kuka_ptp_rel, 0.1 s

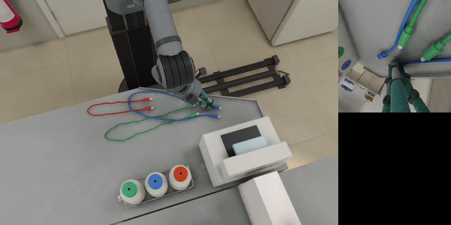R joints -11 12 95 125 -18 -80 74, 462 204 19, 30 60 -74, -33 -66 -67, 11. Torso joints 973. Base. Camera 840 -96 1023, -37 11 -92, 30 95 -1

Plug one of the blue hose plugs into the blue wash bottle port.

PTP_REL {A1 -0.17, A2 0.21, A3 -0.63, A4 1.10, A5 0.26, A6 -0.44, A7 -0.19}
GRIP(0.0)
